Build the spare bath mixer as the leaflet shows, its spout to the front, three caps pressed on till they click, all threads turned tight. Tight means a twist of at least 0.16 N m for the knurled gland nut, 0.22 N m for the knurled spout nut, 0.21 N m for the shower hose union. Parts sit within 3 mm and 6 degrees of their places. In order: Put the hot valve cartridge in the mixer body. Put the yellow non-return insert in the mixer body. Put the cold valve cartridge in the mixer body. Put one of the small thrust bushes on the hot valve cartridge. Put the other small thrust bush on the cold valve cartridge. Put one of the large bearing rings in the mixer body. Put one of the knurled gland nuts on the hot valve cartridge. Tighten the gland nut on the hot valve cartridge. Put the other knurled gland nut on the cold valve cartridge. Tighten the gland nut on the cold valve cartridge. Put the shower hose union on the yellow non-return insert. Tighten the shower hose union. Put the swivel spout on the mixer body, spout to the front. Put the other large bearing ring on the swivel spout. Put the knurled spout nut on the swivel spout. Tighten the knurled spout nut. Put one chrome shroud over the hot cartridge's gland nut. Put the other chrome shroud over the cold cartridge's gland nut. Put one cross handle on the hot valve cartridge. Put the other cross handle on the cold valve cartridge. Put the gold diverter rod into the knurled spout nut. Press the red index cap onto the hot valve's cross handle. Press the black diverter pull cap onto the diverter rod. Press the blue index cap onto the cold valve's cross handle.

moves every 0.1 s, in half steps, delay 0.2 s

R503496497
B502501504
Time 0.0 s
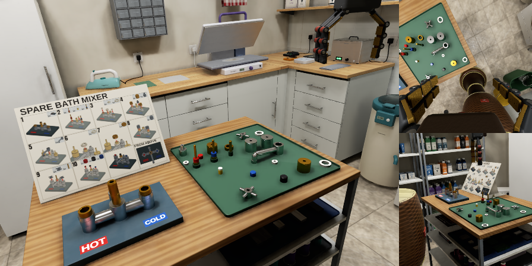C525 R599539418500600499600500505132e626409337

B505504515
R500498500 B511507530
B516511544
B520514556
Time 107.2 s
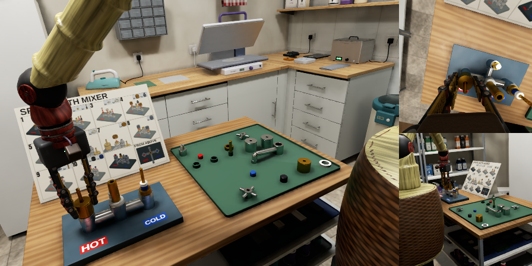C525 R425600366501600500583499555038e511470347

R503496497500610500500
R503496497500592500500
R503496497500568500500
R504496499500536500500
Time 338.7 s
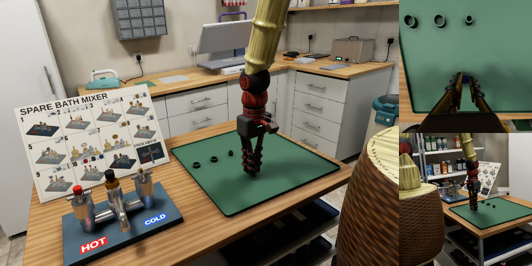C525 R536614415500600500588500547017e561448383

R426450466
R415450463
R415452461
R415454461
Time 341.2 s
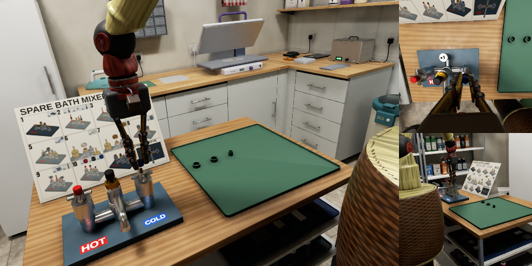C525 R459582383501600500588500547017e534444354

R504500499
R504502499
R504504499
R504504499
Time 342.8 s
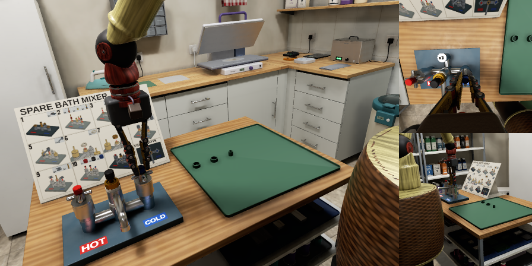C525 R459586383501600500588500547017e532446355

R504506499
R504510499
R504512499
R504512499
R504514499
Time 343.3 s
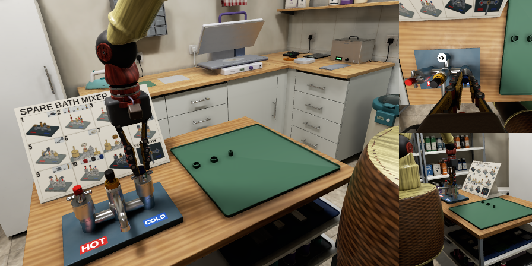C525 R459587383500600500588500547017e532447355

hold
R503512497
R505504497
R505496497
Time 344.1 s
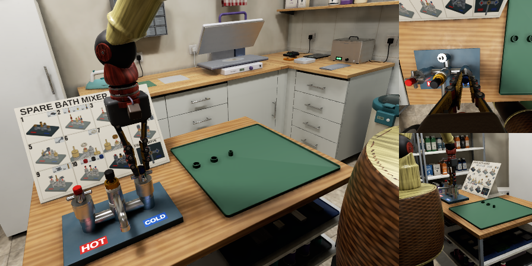C525 R459587383501600500588499547017e533446355

R506494499
hold
R504494499
hold
R504494499500500500512
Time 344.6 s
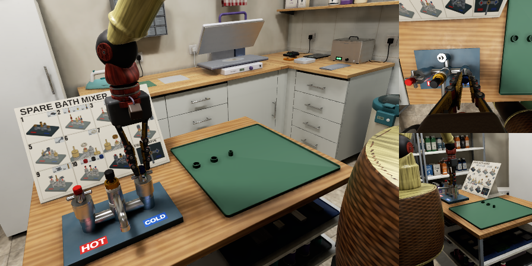C525 R459587383500600500588500547017e533446355

hold
hold
hold
hold
hold
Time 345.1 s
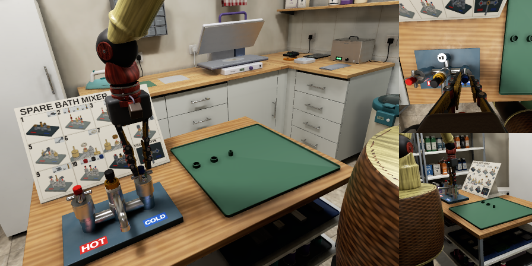C525 R459586383500600500588500547029e533446355

R502498500500500500540
R502486500500500500540
R502472500500500500540
R501458494500500500540
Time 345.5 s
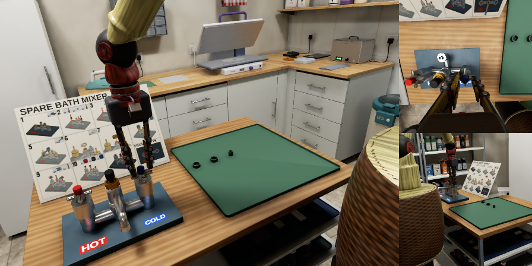C525 R459586383501600500588499547039e533446355

R500454484500500498540
R492444467500500500540
R484436450500500500540
R481430439500500500540
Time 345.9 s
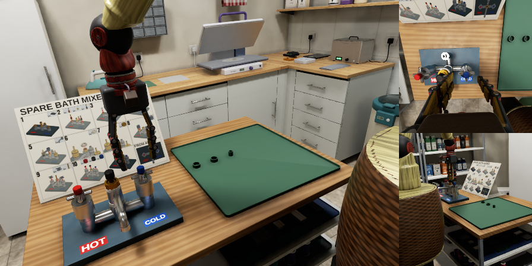C525 R458577380501600500588499547074e536441352

R481430437500500500540
R485440444500500500540
R487450454
R490468467
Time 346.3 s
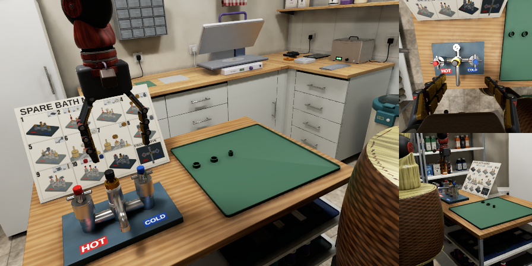C525 R453564367500600501588499547109e539435344

R493486481
R500496490498500499500
R503498495
hold
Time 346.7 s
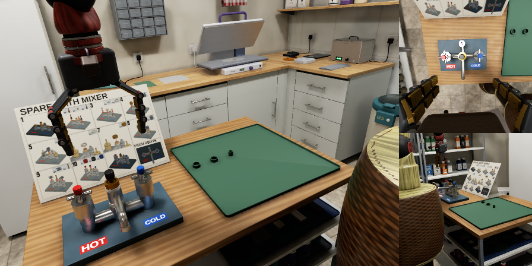C525 R451560362501600500588499547132e539434342

hold
hold
hold
hold
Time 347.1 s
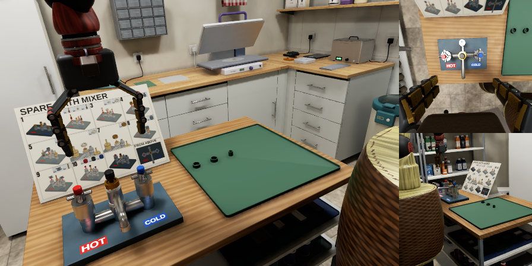C525 R451560362501600500588499547132e539434342

hold
hold
hold
hold
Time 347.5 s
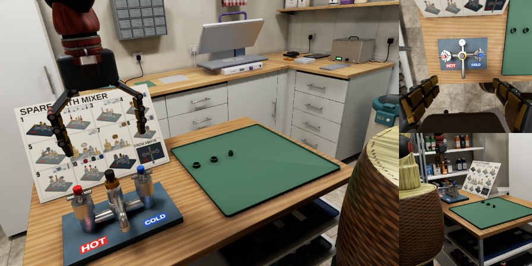C525 R451560362501600500588499547132e538435342

done
